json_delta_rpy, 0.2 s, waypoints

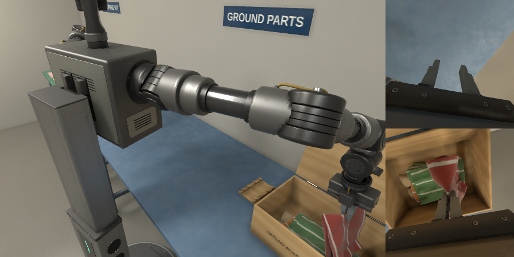R 287 -768 226, 8 -10 -99, -24 -97 8, 4. L 410 380 238, 0 0 -100, -100 0 0, 42. Base. Camera -370 -711 803, 68 54 -49, 62 -79 -1

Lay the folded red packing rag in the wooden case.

{"right": {"position": {"x": 4.8, "y": 17.4, "z": -15.2}, "rotation": {"roll": -1.1, "pitch": 0.3, "yaw": 0.0}, "grip": 0.06}, "left": {"position": {"x": 0.1, "y": 0.0, "z": 0.0}}, "base": {"forward": -0.2, "left": 0.0, "turn_left": 0.0}}
